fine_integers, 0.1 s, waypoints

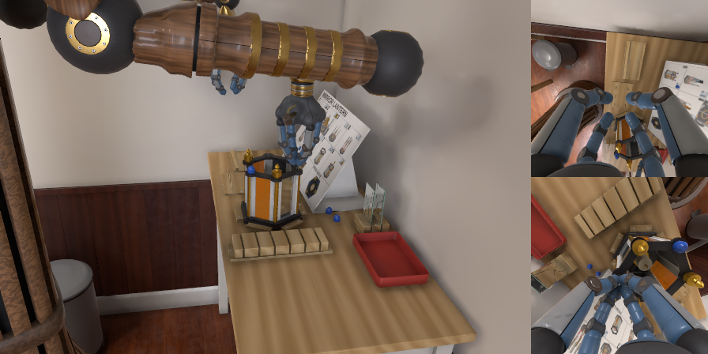R 650 -47 198, 0 0 -100, 24 97 0, 3, tips 0 -11 181, 12 0 181, 0 12 181, -12 0 181. L 677 347 301, 0 -1 -100, 92 40 0, 39, tips 0 29 179, 29 0 179, 0 -29 179, -29 0 178. Camera -123 -893 694, 55 71 -44, 80 -60 3
64985,-4714,19845,3738,31158,9,340,0,-1148,18096,1195,-13,18133,18,1152,18122,-1205,-7,18091,67743,34654,30067,17176,26227,-50,3925,0,2938,17859,2941,-46,17863,-4,-2947,17864,-2918,44,17846

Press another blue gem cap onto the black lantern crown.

65189,-5094,20505,3738,31159,10,0,0,-1123,17856,916,-9,17801,15,829,17790,-927,-1,17755,67741,34642,30063,17179,26232,-38,3906,0,2955,17812,2971,-53,17816,-61,-2917,17827,-2986,34,17822
